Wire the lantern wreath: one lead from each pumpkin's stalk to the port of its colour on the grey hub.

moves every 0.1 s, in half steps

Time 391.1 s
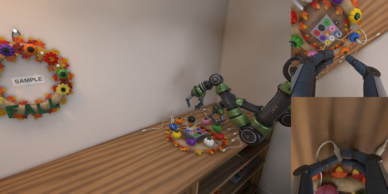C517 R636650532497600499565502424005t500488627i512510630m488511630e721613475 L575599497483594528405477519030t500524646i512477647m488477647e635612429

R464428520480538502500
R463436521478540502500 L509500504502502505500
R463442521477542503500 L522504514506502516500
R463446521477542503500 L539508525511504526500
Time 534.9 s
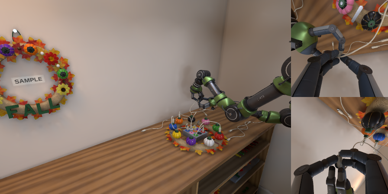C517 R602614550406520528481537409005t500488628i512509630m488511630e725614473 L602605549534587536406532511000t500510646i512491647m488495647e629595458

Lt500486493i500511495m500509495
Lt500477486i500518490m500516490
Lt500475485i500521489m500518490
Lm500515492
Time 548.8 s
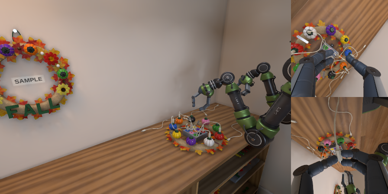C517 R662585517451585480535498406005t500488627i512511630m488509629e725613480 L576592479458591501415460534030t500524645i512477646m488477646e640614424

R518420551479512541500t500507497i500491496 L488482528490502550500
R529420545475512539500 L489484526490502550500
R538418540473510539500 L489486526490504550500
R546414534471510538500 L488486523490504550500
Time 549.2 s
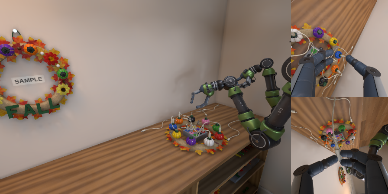C517 R666573525433569473530492405004t500488628i512510630m488509629e727610490 L573589484435576496429441538030t500524645i512477646m488477646e645615421

R552410530469510537500t500508495m500494497 L488488523491506548500
R556402527470512535500 L488490523491508548500
R558398526470512535500 L489490521491510548500
R556396532478514536500 L489492521491510548500
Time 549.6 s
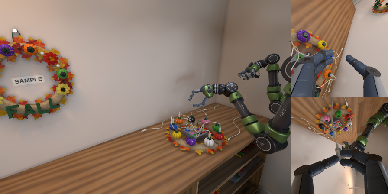C517 R674557529419550468526482405003t500490627i512510630m488508629e732607500 L571587487418557496448427544030t500524645i512477646m488477646e648617415

R551400539486516540500t500506498i500491494m500494497 L488492519491512548500
R544400546497518540500 L488492519491514548500
R533406551504520538500 L488494519489516547500
R517426563507518529500 L489494517490516546500
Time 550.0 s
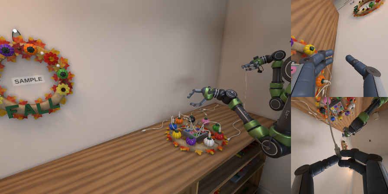C517 R680541537408531475520484403000t500490628i512511630m488503627e738604508 L569585491406533499471419551030t500524645i512477646m488477646e650618409

R501450576508514518500t500507497i500489494m500498500 L489494517488518545500
R489474580504510510500 L489496515489520541500
R484490576 L489498515488520538500
R487498553 L492498510491514527500
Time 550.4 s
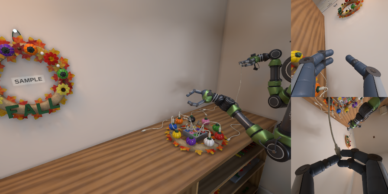C517 R678537550405526481517487402000t500490628i512511631m488502627e739601513 L567584494401512508495419558030t500524645i512477646m488477646e652618403

Rt500508496i500488493m500498499
hold
L501498498
hold
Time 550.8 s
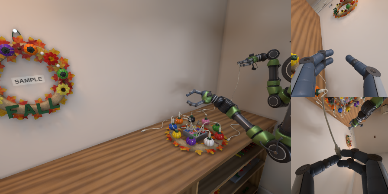C517 R678537552405526481516488402000t500490629i512511631m488501627e738600514 L566584494401508509499420560030t500524645i512477646m488477646e653618401

hold
Ri500487492
hold
R500498496 L499500497
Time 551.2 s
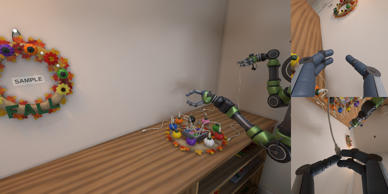C517 R678537552405526481516488402000t500490629i512511631m488501627e738600513 L566584494401508509499420560030t500524645i512477646m488477646e653618402

L500500496
hold
R500498496
hold
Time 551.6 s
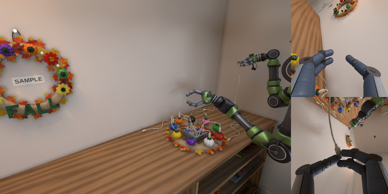C517 R677537552405526481516488402000t500490629i512511631m488501627e738600513 L566584494401508509499420560030t500524645i512477646m488477646e653618401

hold
hold
hold
hold
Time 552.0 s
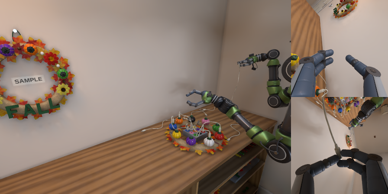C517 R677537552405526481516488402000t500490629i512511631m488501627e738600513 L566584494401508509499420560030t500524645i512477646m488477646e653618401

hold
hold
hold
hold
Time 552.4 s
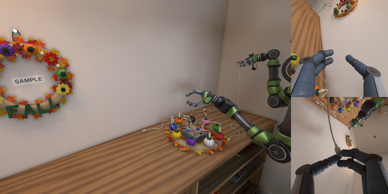C517 R677537552405526481516488402000t500490629i512511631m488501627e738600513 L566584494401508509499420560030t500524645i512477646m488477646e653618401

R488520493494498498500
R474542489487496495500
R463564485478494491500
R456574482472492488500
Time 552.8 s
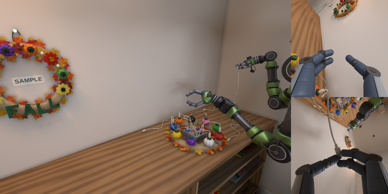C517 R675542551406527478517482403000t500490629i512511631m488501627e737602511 L566584494401508509499420560030t500524645i512477646m488477646e653618401

R454580481467492486500
R452584480462490486500 L503500499500502500500
R451586482460490486500t500507496i500486491 L526506504499506502500
R449588481460490486500 L553514509497510501500
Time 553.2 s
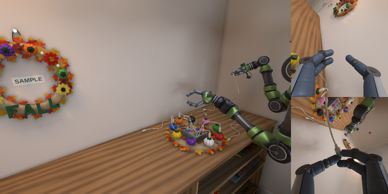C517 R666557548410528467520460411000t500490629i512511631m488501627e734605505 L568584495401508511500420560030t500524645i512477646m488477646e653618401

R450586479461488484500 L581522514495516502500
R450586479459488483500 L599528517494520504500
R452586480459488483500 L610530522494522504500
R452586480459488483500 L617534525493524506500
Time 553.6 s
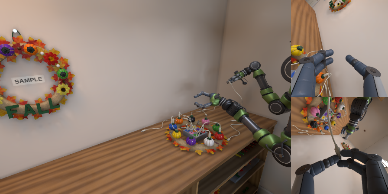C517 R658571545415527455522440423000t500490629i512511631m488501627e731607501 L583588498402507521508422562030t500524645i512477646m488477646e654617394

R451586482459490483500 L623536527493524506500
R451586482459490485500 L625538528492526508500
R450586479459490485500 L626538531492528508500
R452586480459488485500 L626538531494528508500
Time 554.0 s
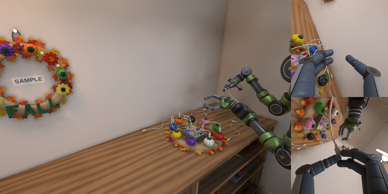C517 R651584542420522444520422440000t500490629i512511631m488501627e729607498 L602594504406504534520425563030t500524645i512477646m488477646e653617388

R452586480459488483500 L625540532496528509500
R453584483459488483500 L624542534496528509500
R453584483459490483500 L623542538496528509500
R454582481459490483500 L619542541496528509500
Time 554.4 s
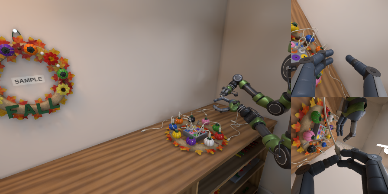C517 R644596539425517436516411458000t500490629i512511631m488501627e726607498 L620600509411501546531427561030t500524645i512477646m488477646e650617387

R454580481461490484500 L615542546498528510500
R456578482463490485500 L607542551499526508500
R458574482465490485500 L590542559500522506500
R463566485469492487500 L569540563500516504500
